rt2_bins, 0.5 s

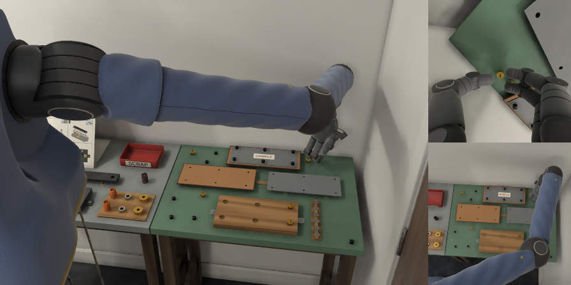R 705 -877 860, 13 -1 -99, -67 74 -10, 20, tips 0 -22 159, 15 20 160, -15 20 160. Base. Camera -705 -554 1909, 82 5 -57, 4 -100 -3

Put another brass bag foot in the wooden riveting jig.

0 128 128 108 128 128 128 221 128 128 128 128 128 128 128 128 128 128 128 128
